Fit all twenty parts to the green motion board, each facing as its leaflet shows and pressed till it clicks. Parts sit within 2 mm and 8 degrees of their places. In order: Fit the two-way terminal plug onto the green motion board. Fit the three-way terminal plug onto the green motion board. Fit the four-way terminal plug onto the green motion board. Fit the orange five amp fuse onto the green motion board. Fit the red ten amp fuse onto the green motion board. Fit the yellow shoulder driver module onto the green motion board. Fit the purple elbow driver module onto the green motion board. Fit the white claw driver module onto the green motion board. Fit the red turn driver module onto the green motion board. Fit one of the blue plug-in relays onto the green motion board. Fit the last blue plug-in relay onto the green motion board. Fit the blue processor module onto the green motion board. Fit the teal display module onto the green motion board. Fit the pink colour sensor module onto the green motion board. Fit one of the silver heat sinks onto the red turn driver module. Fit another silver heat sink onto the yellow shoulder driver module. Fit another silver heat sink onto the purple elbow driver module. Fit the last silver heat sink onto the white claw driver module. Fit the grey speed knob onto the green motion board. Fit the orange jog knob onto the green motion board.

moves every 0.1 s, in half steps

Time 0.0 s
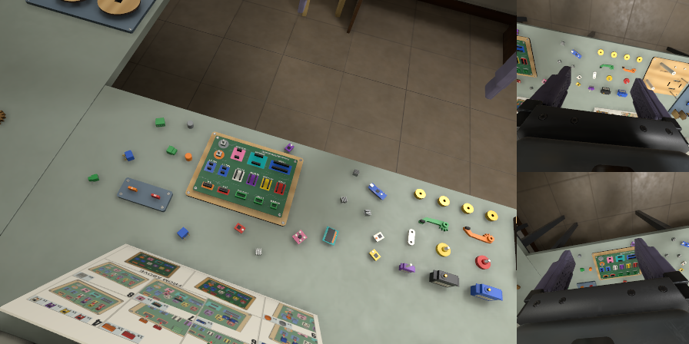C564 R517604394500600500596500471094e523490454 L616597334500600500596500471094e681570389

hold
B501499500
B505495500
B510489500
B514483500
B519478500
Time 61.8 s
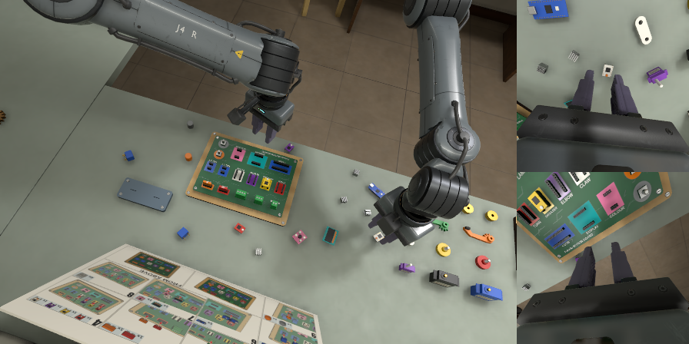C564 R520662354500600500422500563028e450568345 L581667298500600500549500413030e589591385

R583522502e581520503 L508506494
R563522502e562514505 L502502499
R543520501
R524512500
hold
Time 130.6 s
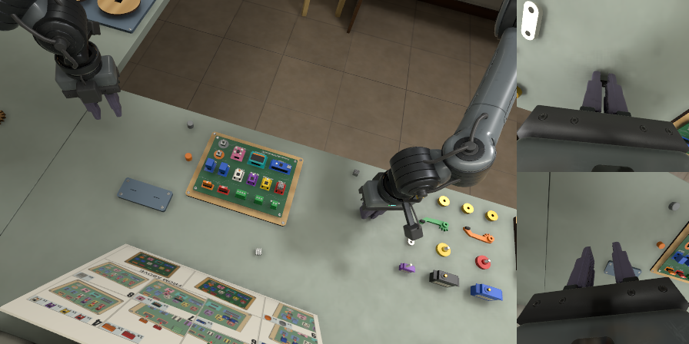C564 R433645352500600500597500523031e397555413 L578674311500600500400500495011e625583372

L498496501500498500500
L491480504500494500500
L477464506500486500500
L449456512500470500500e436526538
L420456518500454500500e406532550
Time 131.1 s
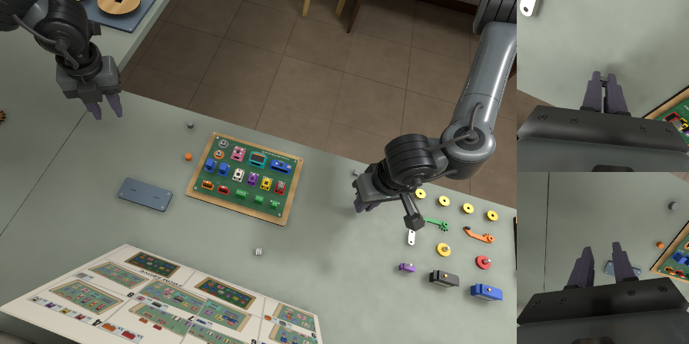C564 R433645352500600500597500523031e397555413 L570666313500600500403500478011e618586377

L400462525500442500500e407524545
L393470525502436499500e431514527
L390476525500436500500e457508506
L390482525500436500500
L391490526500434500500
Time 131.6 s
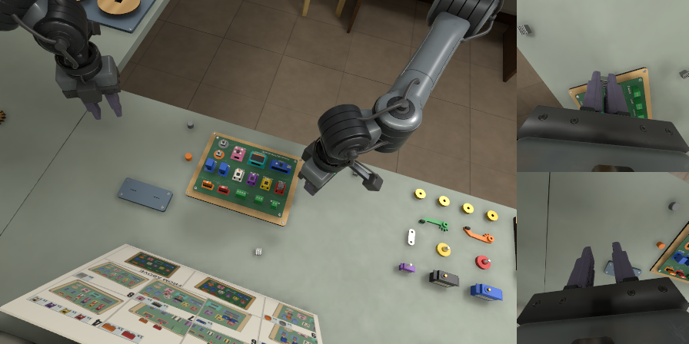C564 R433645352500600500597500523031e397555413 L540659320500600500433500425011e601591382

L394498527498436501500
L407508522498446501500
L424516517501456502500
L449524512501470502500
L473526507500484500500
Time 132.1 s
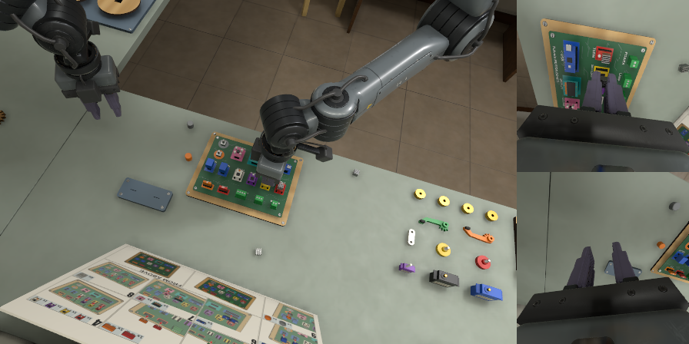C564 R432645352500600500597500523031e397555413 L519663325500600500470500405011e595593372

L492518503500494500500
hold
hold
hold
L499504498
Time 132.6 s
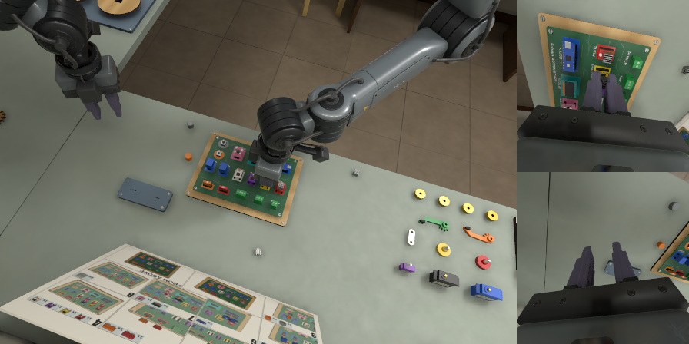C564 R433645352500600500597500523031e397555413 L519665326500600500471500404011e595593370

L500510500
L500510500
L502508499
L502510499
L500512500
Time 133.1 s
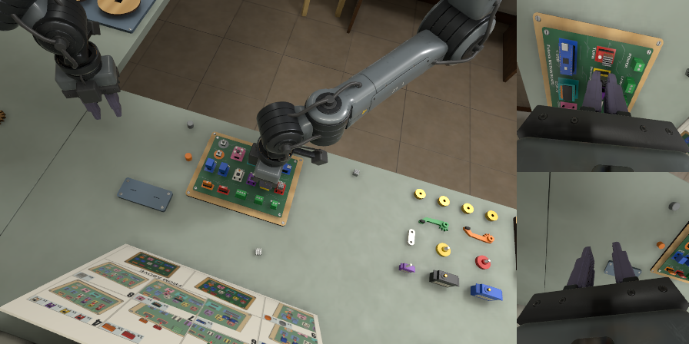C564 R433645352500600500597500523031e397555413 L519667326500600500471500404011e595593369

L501512502
L501516502
hold
hold
L503506500
L503498500
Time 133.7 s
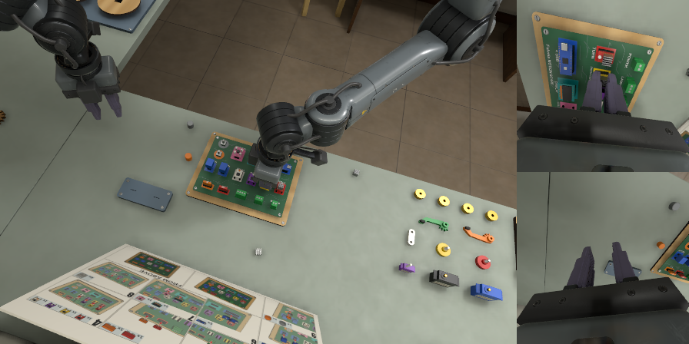C564 R433645352500600500597500523031e397555413 L519667326500600500471500404011e595593369

hold
L502498499
L502498499499500498500
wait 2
L502498499500500500510
hold
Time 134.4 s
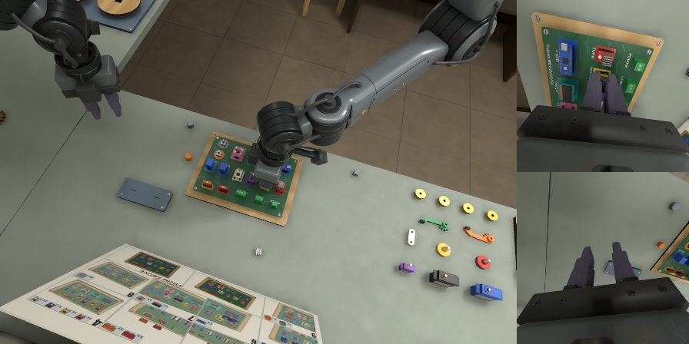C564 R433645352500600500597500523031e397555413 L519667326500600500471500404011e595593369

hold
hold
hold
hold
L500496503
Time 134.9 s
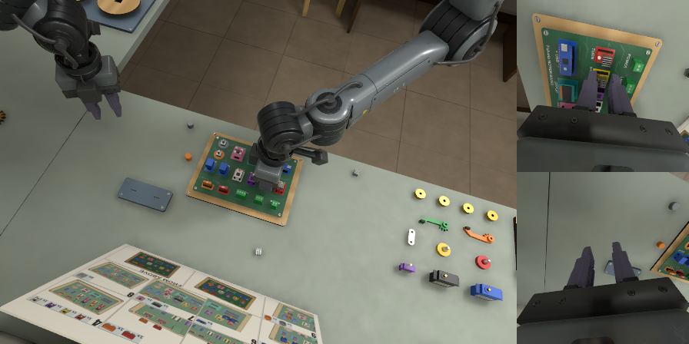C564 R433645352500600500597500523031e397555413 L519667325500600500471500404021e595593369

L502482503
L511466502500500500505
L540464508500502500500
L570472516500504500500
L597486522500506500500
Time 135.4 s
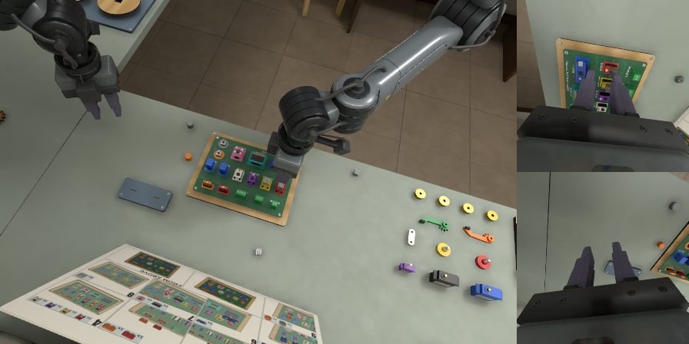C564 R433645352500600500597500523031e397555413 L530659328500600499469499405026e601591377

L607498522500506500500
L610506522502506499500
L610512522502506499500
L604518522500506500500
L600522519500506500500
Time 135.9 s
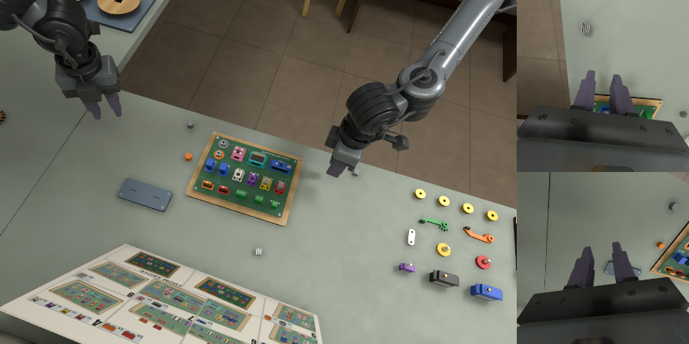C564 R433645352500600500597500523031e397555413 L560662334500600500463500407026e617582394

L585522516500506500500
L568522516
L549520510499502498500
L531518505
L514512502
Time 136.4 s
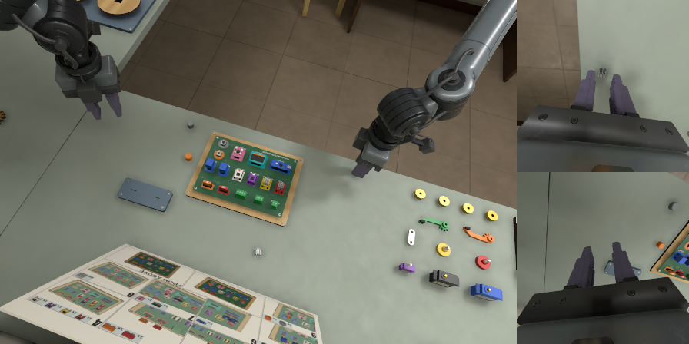C564 R433645352500600500597500523031e397555413 L575668337500600500461500408026e628576397

hold
hold
hold
L500512500500502500500
L500524500e501502492
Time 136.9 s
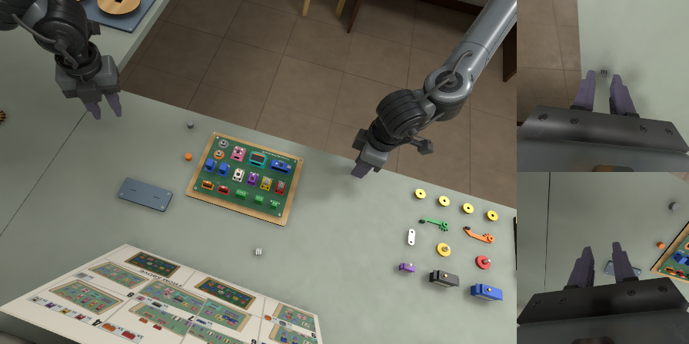C564 R433645352500600500597500523031e397555413 L575670337500600500460500408026e629575396

L500524497e500502493
L500522500e503502490
L502516499
L500508500498500501474
L498504501
